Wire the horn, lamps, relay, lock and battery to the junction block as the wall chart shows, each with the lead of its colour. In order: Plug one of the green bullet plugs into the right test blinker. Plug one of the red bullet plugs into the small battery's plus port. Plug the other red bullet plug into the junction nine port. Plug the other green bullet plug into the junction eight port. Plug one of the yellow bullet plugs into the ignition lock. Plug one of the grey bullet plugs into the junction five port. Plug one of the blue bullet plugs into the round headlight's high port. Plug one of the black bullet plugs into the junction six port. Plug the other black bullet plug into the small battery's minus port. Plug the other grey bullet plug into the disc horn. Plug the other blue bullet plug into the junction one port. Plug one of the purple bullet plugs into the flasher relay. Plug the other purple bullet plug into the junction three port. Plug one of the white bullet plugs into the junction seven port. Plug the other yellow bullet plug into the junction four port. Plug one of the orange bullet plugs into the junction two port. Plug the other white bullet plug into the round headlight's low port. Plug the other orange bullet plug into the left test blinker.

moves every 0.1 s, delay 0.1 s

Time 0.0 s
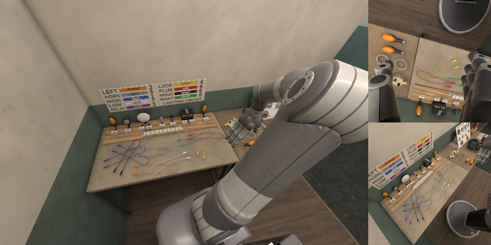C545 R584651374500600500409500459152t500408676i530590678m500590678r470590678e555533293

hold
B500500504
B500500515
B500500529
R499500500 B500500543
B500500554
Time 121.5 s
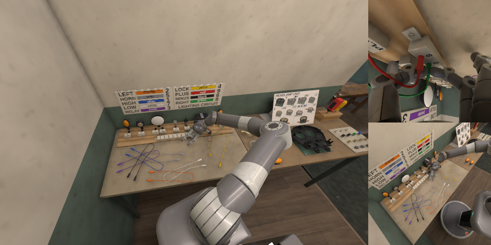C545 R511711431442578523468503405004t500484659i530594676m500511661r470595676e593609339

Rt500517489m500475483
Rt500518488m500473481
R500500500
hold
hold
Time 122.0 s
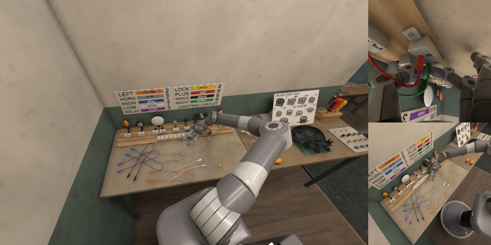C545 R511711431442578523467503405004t500484660i530594676m500511661r470594677e592609339

hold
Rm500473481
Rt500515490i500506497m500479485r500506497
Rt500505495i500516492m500492493r500519490
Rt500497498i500523487m500505498r500522487
Rt500495498i500520487m500508499r500520486
R500499499t500495499i500515489m500509500r500515489
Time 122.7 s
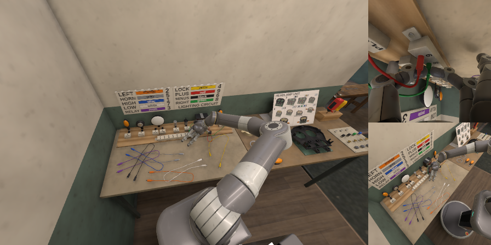C545 R511711431442578523467503405005t500483659i530609669m500511660r470609669e593610339

Rt500496500i500509492m500506501r500510492
Rt500497500m500502500
hold
R501495500i500505496m500499500r500503497
R503488499i500505496r500505496
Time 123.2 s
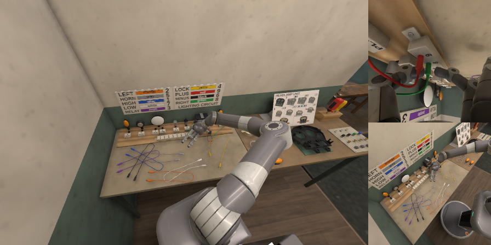C545 R511711431442578523467503406018t500478657i530620661m500519660r470621660e593609339

R506479498498501499500
R508472495494502499500t500501500r500503497
R512465491487503497500
R517461487480505494500t500502500
R518463484474508492500
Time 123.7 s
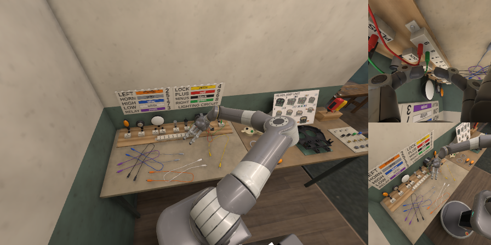C545 R515698428445582517464495407017t500478658i530625657m500518660r470625657e591598336

R520469481470509490500
R520476480469510487500
R521483480468511485500
R520491479467511483500
R521499479468511481500
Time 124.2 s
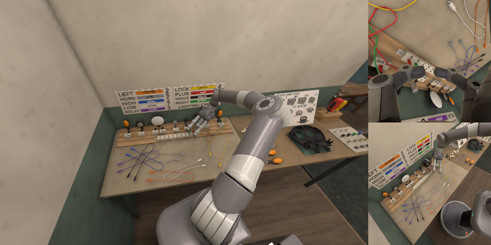C545 R527683417462590478443459429016t500479658i530625657m500518660r470625656e575581344

R520509479470510479500e464521531
R520518479471509479500
R519527480473508479500
R517533482475507479500
R515538482478505480500
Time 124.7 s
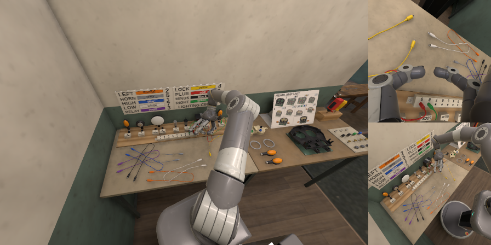C545 R539688404484576437416456469016t500479658i530625657m500518660r470625656e557593359

R514541482481504481500
R513539484484503483500
R510535486488501486500
R506526489492500491500
R503517492495500495500
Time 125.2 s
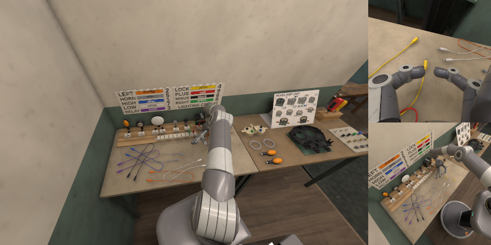C545 R547708395499553415403479488016t500479658i530625657m500518660r470625656e543621368

R501508496498500497500
R500503499
hold
hold
hold
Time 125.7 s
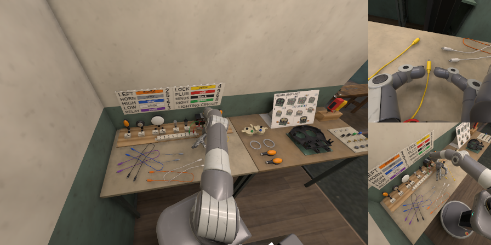C545 R548713393501550413402484489016t500479658i530625657m500518660r470625656e540627369

hold
hold
R500499501
hold
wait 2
R500504493499500500500
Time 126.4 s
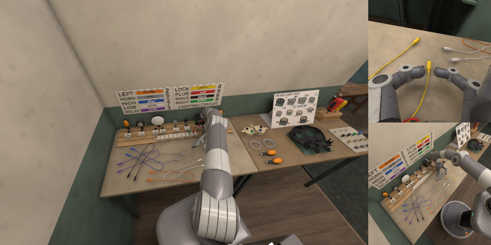C545 R548712393501550413402484489016t500479658i530625657m500518660r470625656e540627369

R498509488499501500500
R498513487
R499514488e512500498
R499512492
R500509496
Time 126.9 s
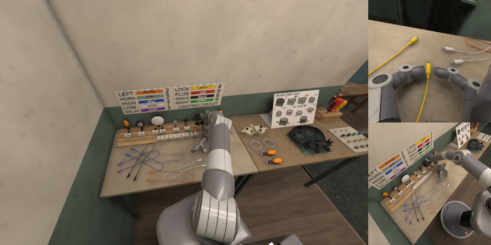C545 R547718387500549413402483490016t500479658i530625657m500518660r470625656e544626368

R500507499
R500505500t500504500m500496500
Rm500495500
R499503500t500504500m500495500
Rt500504500m500495500
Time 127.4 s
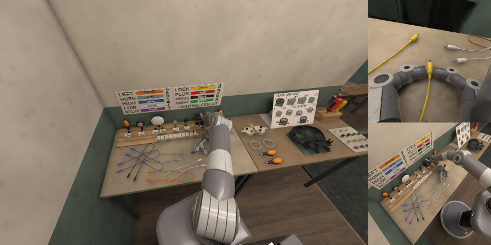C545 R547721387501549413402485491010t500482658i530625657m500515660r470625656e544628368

Rt500504500m500495500
Rt500504500m500495500
Rt500505500m500499500
Rt500505497i500498502m500491495r500497503
Rt500510493i500495505m500482488r500493506
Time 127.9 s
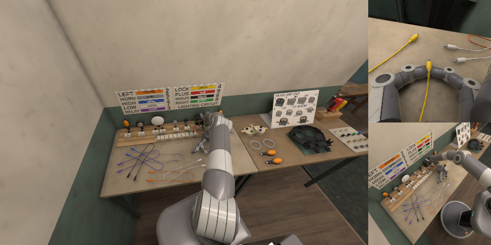C545 R547721387501550413402485491004t500484659i530625657m500512661r470625656e545628368

Rt500515490i500492506m500475482
Rt500515490i500492507r500493506
R499500499t500516490i500492506m500474482r500492506
R499496499i500492506
R499490499i500492506r500492506
